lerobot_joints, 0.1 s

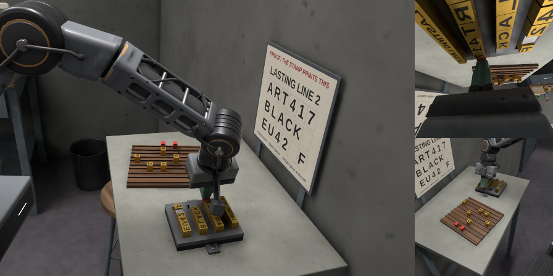R joints -4 43 80 26 62 -114, 585 110 914, -8 38 -92, -97 -24 -2, 0. Torso joints 477. Camera 512 -533 1369, 9 89 -45, 99 -6 8
{"j1.pos": -4.0, "j2.pos": 43.4, "j3.pos": 80.5, "j4.pos": 26.1, "j5.pos": 61.8, "j6.pos": -113.6, "grip.pos": 0, "t1.pos": 477.0}

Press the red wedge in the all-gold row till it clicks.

{"j1.pos": -4.0, "j2.pos": 43.9, "j3.pos": 80.4, "j4.pos": 26.2, "j5.pos": 61.4, "j6.pos": -113.8, "grip.pos": 0, "t1.pos": 476.9}
